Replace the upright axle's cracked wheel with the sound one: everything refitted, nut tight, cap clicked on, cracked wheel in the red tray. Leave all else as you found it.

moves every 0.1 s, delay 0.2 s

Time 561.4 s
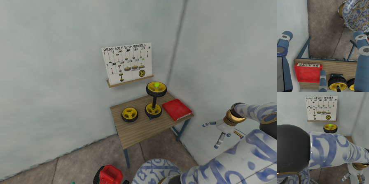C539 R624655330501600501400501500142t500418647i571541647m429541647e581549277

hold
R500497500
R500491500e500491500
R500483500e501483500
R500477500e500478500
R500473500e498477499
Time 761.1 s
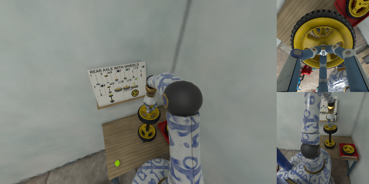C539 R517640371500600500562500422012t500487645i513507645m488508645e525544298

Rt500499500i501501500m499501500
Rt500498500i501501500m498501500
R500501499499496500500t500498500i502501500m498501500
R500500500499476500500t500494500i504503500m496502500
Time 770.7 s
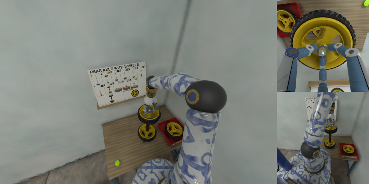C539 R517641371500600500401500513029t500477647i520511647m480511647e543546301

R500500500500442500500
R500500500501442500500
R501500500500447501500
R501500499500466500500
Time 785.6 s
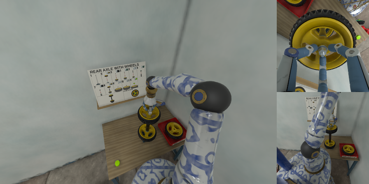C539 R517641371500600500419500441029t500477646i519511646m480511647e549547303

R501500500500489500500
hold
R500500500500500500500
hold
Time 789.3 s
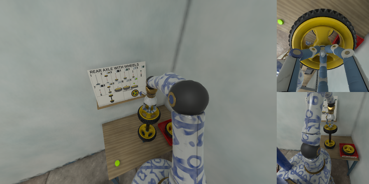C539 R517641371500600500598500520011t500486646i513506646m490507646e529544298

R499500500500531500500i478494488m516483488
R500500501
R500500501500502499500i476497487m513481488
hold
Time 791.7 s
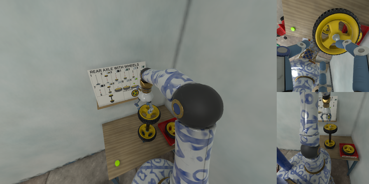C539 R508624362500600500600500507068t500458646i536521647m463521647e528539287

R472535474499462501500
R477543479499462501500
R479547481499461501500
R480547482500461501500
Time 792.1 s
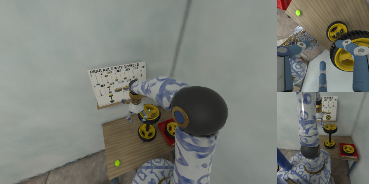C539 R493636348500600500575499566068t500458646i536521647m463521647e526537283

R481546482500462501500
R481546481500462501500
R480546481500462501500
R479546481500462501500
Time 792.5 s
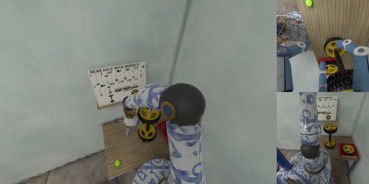C539 R484657340500600500525500597068t500458646i536521647m463521647e522540290

R479546481500462501500
R480546481500462501500e480523527
R480546481500462501500e477526525
R480546481500462501500e472528521
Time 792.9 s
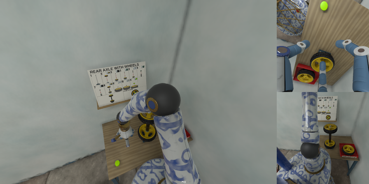C539 R475677332500600500468500595068t500458646i536521647m463521647e514548301

R479545482501462501500e468530517
R480545482501462501500
R480546482500462500500
R480546482500462500500
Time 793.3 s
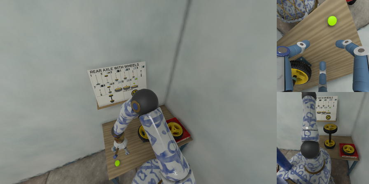C539 R466697323500600500421500561068t500458646i536521647m463521647e502561311

R481543483501464501500
R484538485501469501500
R487528488501476501500
R492519493501484500500
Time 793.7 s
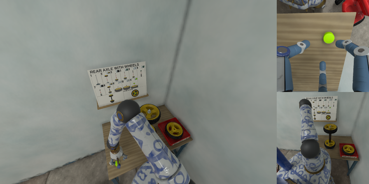C539 R457717316500600499401500510068t500458646i536521647m463521647e487576314

R496509497500492500500
hold
hold
hold
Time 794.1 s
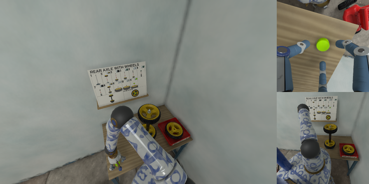C539 R454724313500600500401500489068t500458646i536521647m463521647e480585313

R500508499t500503500i497499500m503499500
R501516498501500500500t500508500i493496500m508496500
R501519499t500512500i489494500m511494500
R501516499t500512500i489494500m511494500
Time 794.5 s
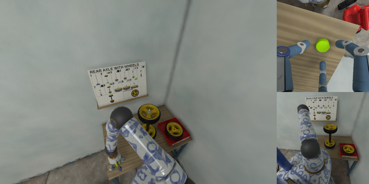C539 R454727313500600500401500490066t500459647i535521647m464520647e479586313

R501510500t500506500i496497500m505498500
Rt500504499i494496498m506496498
Rt500502500i498498500m502499500
Rt500502499i497498499m503498499
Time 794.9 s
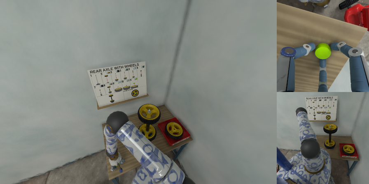C539 R455732312500600500401500490042t500471647i525515647m474515647e474591311

Rt500507498i492496497m508495497
Rt500501500i500501500m500500501
Rt500504499i495497498m505497498
Rt500508497i489493496m511494495
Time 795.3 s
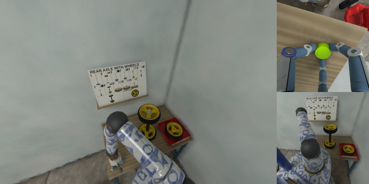C539 R455732312500600500401500490035t500474646i522513645m478513646e474591311

Rt500512495i485490493m516491492
hold
R500499500t500511496i486492494m514492494
R500495500i486493494
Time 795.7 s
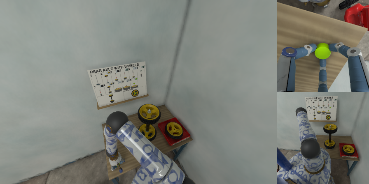C539 R455732312500600501401500490033t500475646i521512645m479512645e474591311

R500490500
R502481501500502500500m514491494
R504472504500504500500
R510463510500506500500
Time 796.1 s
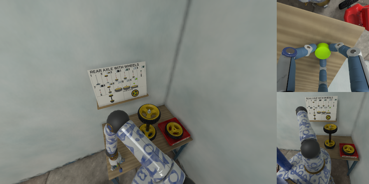C539 R455729312500600501401500490033t500475645i521512645m479513645e475589311

R517458516499507500500
R521456519499508500500
R522456520500508500500
R522456520500508500500
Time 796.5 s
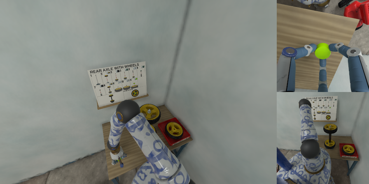C539 R460713317500600501400500499033t500475645i521512645m479512646e486576314

R522456520499508500500e550472503
R523456521499508500500e550474499
R523456521499508499500
R522455521499509499500
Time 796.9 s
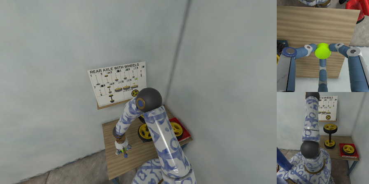C539 R469694326499600501401499511033t500475645i521512645m479512646e506562315

R522455521499509500500
R521455520499508500500
R521454519500508500500
R520453519500508500500
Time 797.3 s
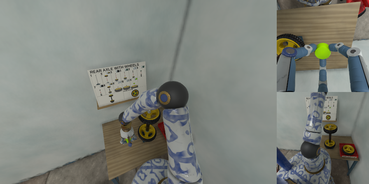C539 R479674335500600501403499524033t500475645i521512645m479512646e524551309

R519453518499508500500
R518453517499508500500
R518452517499508499500
R517451517499508499500
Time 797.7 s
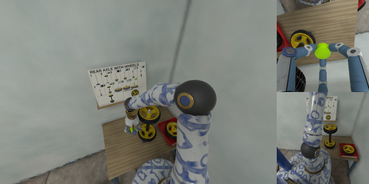C539 R488654342499600501406499535033t500475645i521512645m479512646e534543298

R516450516500509500500
R517451516500509500500
R520454518500508500500
R525463524499508500500
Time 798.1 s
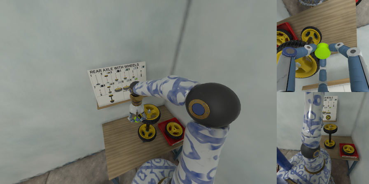C539 R495633349500600501412499547033t500475645i521512645m479512646e536538287

R530474529499508500500
R534493533500508499500
R534510533500508499500
R527520528500507500500
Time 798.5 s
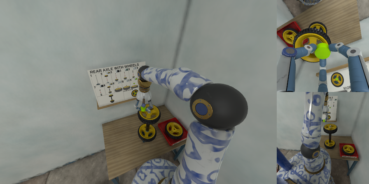C539 R506619360499600500418499557033t500475645i521512645m479512646e538538286

R520523520500506500500
R511522511501504499500e508508513
R503518504501502500500m513490494
R500510500501501500500
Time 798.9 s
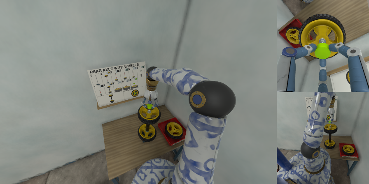C539 R517627370500600499424500565033t500475645i521512645m479512646e543542296

hold
R500501500
hold
hold
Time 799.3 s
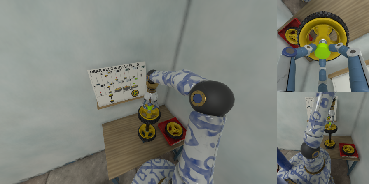C539 R517631370500600500425500566033t500475646i520512645m478512646e544544298

R500504501i488492494m514492493
R500508502
R500508502
R500506501
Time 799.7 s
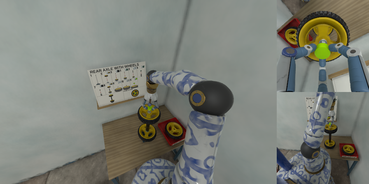C539 R517632371500600500425500566033t500475646i520512645m478512646e544544298

R500505500
R500505500
R501504500
hold
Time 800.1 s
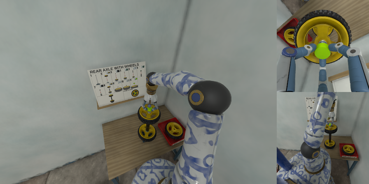C539 R517635371500600500424500566033t500474646i521511645m479512645e544545300

hold
Rt500515494i483490492m517489492
Rt500524488i473485483m527483483
R500500500t500528485i469482479m531481478
R500503500i468482479
R500505500m531480478
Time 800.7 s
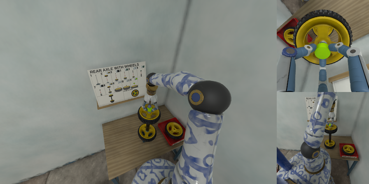C539 R517636371500600500425500566032t500475646i521511645m479512645e545545300

R500506500
R500506500
R500506501
hold
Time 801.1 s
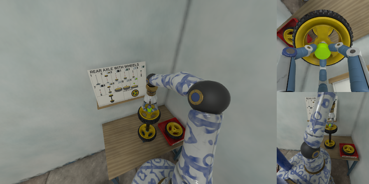C539 R517637371500600501425499566031t500476645i520511645m479512645e545545301

R500501501
R500499501500500500500
R500497502
R500495502500500500500
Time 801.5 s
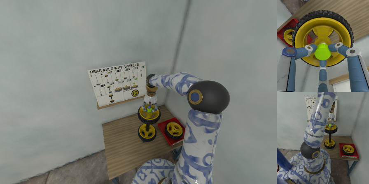C539 R517638371500600500425500566031t500476645i520511645m480512645e545545301

R500495501
hold
hold
R500495501t500514494i482490491m517488491
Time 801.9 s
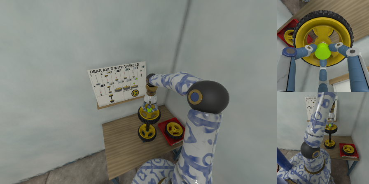C539 R517637371500600499425501566031t500476645i520511645m480513645e544545301

R500494501t500500499i499500500m501500500
Rt500499500i501500500m499500500
Rt500499500i501501500m499501500
Rt500499499i501501499m499501499
Rt500498499i501501499m498501499
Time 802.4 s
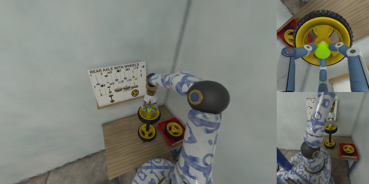C539 R517636371500600500425500566035t500473645i523512647m478513646e544545300

Rt500490500i509505499m492504500
Rt500485501i513508500m486507501
R500497500t500481502i517510501m483509501
R500492500t500481502i517510501m482510501
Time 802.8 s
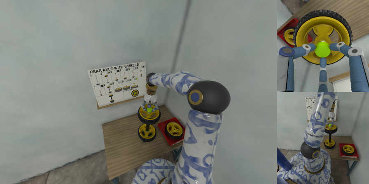C539 R517636371500600500425500566039t500472645i524513646m477514645e544545300

R500486500t500483500i515509500m484509500
R500480500t500490500m489506500
R501475499i506504500
R501472497
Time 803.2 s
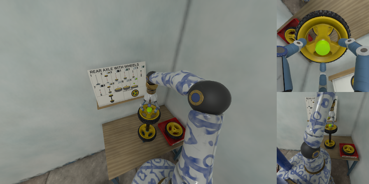C539 R517632371500600500425500566087t500447647i544525647m456526647e544544299

R502471488
R504473477
R505479465
R506486458
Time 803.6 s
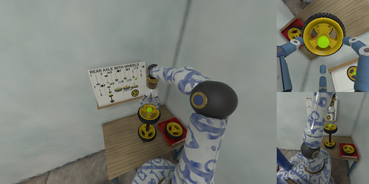C539 R517621369500600500425500566099t500442647i550529647m451529647e543541293

R506493458
R505497463
R504499472
R503500481
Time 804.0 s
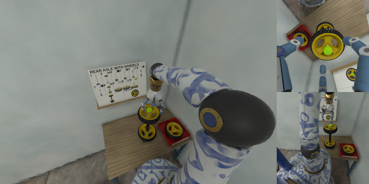C539 R520614353500600501425499566099t500442647i550529647m450529647e537535275

R502500491
hold
hold
hold
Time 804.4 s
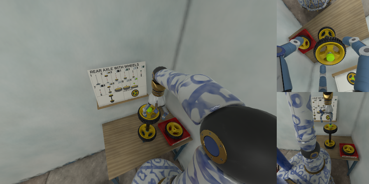C539 R521614344500600501425500566099t500442647i550529647m450529647e532533265

hold
hold
hold
hold
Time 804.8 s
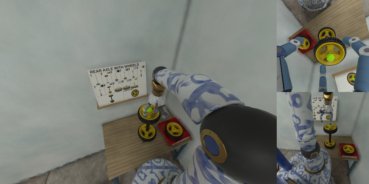C539 R521614344500600500425500566099t500442647i550529647m450529647e533533266

hold
hold
hold
hold
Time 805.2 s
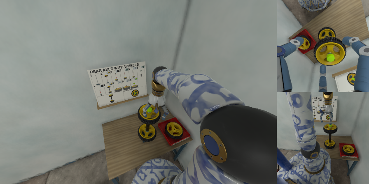C539 R521614344500600500425500566099t500442647i550529647m450529647e533533266

done
